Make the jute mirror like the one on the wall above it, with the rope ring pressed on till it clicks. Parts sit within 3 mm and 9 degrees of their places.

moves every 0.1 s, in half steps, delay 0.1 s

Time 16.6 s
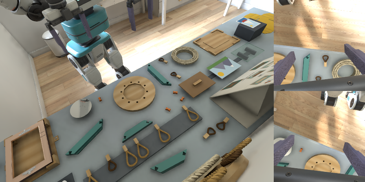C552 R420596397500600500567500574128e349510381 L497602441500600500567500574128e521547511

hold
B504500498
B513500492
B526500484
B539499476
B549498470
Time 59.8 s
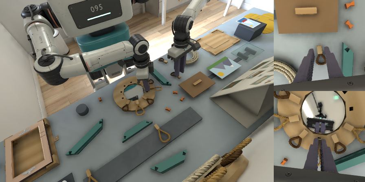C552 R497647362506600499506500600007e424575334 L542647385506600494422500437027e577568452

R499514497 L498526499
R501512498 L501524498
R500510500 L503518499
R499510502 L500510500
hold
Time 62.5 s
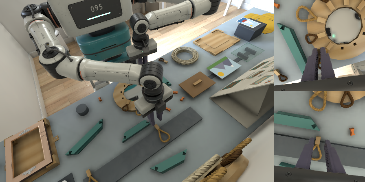C552 R505644314503600496584500554027e431571337 L488637381499600504405500467008e561568401

R501516496 L417534496505516504500
R502504501 L444546498503510503500
R502502501 L472544501
L491530501499502502500
hold
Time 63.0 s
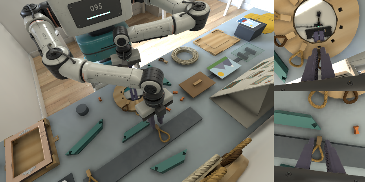C552 R505646313503600494584500554027e431572338 L475646381498600507403500476008e550574391

hold
L500500500
hold
R500506500 L500504500
R498516499 L503510499501498498500
R499524497 L503514499
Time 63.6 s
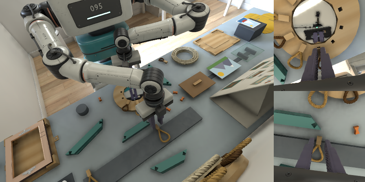C552 R505647313503600494584500554027e431573338 L475648380498600506403500475008e550575391

R501524498 L500514500
R502518501501500498500 L500512500
R500512500 L500510500
R499508497 L500508500
hold
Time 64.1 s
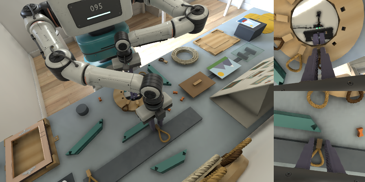C552 R505652312504600494584500554027e431575338 L475651380499600507403500475008e549577391

hold
hold
R500500500500500500481 L500500500500500500513
hold
hold
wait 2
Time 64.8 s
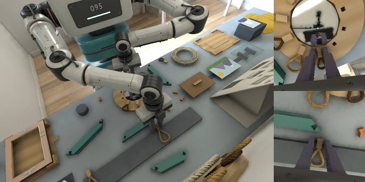C552 R505652312504600494584500554019e431575338 L475651380499600507403500475021e550577391

hold
hold
hold
R499484502 L501488498500500500506
R499456504500502500497 L503464499
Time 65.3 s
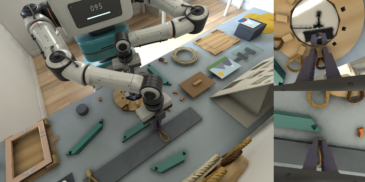C552 R505652313504600494584500554009e431575338 L475651380499600507403500475021e550576391

R484436516500516500500 L516444508502494501500
R465432537500538500500e456476468 L539436522506484502500
R449448552502554501500 L563448538509474503500
R442474561502566501500 L580474552513468504500
R439492564501572503500 L588494559513466506500
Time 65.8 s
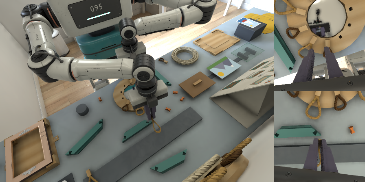C552 R497637321503600493597499525007e419569330 L486637386495599511408500461027e563570405

R436500565501572503500 L590502560511470506500e568494632
R436502565502572501500 L590500560509476503500e555486639
R436502565502572501500 L590500560508482503500e535486640
R438502566504574501500 L592502558506488502500
R437502568504574501500 L592502558504492501500
